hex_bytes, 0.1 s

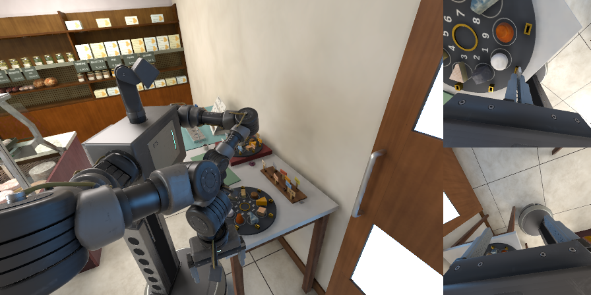R -55 525 293, 0 100 0, -95 0 -30, 110. L -75 730 679, 0 100 0, -66 0 -75, 4. Base. Camera 1667, -5 50 87, 100 9 0

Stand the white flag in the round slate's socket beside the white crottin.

8008008008008008000008017FA81F800800800F6D800800800
